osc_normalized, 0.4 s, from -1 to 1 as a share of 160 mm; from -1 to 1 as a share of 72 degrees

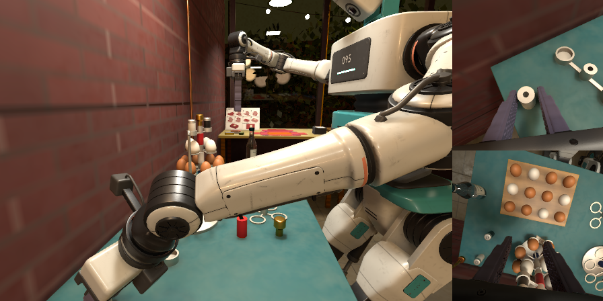R 441 -280 308, 0 0 -100, 0 100 0, 56. L 690 372 25, 57 -29 -77, -46 -89 0, 36. Base. Camera 483 698 339, 1 -98 -21, -100 0 -1

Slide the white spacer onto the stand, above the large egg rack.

[0.000, 0.000, 0.000, 0.000, 0.000, 0.000, 0.12, 0.000, 0.001, 0.018, 0.000, 0.000, 0.000, 1.00, 0.000, 0.000, 0.000]
